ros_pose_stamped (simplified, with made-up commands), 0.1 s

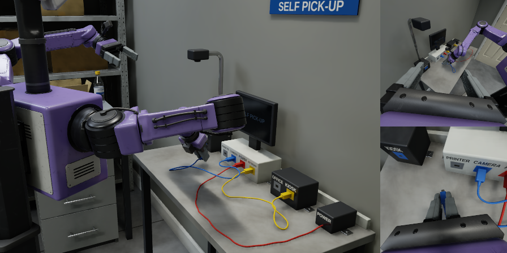R 565 -194 41, 59 -4 -81, -8 -100 0, 14. L 545 162 377, 10 -91 -39, -99 -6 -11, 94. Camera -506 -898 563, 78 55 -30, 58 -81 0
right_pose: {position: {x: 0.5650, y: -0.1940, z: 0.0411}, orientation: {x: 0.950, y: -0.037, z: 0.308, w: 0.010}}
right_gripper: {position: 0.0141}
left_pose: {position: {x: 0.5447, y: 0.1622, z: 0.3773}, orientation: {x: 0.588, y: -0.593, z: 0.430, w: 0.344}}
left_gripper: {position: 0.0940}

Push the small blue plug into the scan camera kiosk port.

right_pose: {position: {x: 0.5886, y: -0.1632, z: 0.0726}, orientation: {x: 0.947, y: -0.090, z: 0.307, w: 0.027}}
right_gripper: {position: 0.0000}
left_pose: {position: {x: 0.5447, y: 0.1626, z: 0.3770}, orientation: {x: 0.587, y: -0.593, z: 0.430, w: 0.344}}
